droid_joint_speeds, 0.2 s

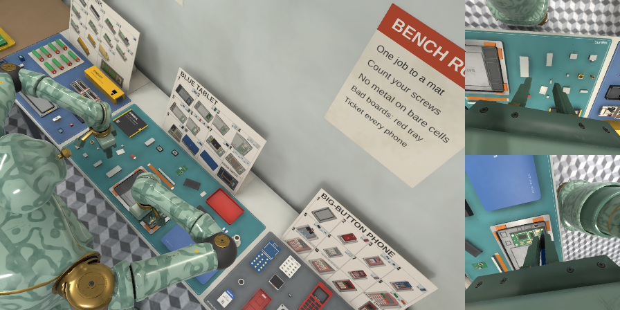R joints 92 29 -102 124 106 -97 35, 355 -84 70, 0 0 -100, -100 -1 0, 11. L joints 84 52 -89 122 110 -104 93, 406 210 85, 0 0 -100, 18 98 0, 43. Torso joints 296. Base. Camera 57 -499 1282, 48 27 -84, 68 -72 15

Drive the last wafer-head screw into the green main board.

[0.17, -0.03, -0.16, -0.02, 0.00, 0.20, 2.06, 1.00, 0.00, 0.00, 0.00, 0.00, 0.00, 0.00, 0.00, 0.61, -0.001, 0.000, 0.000, 0.00]
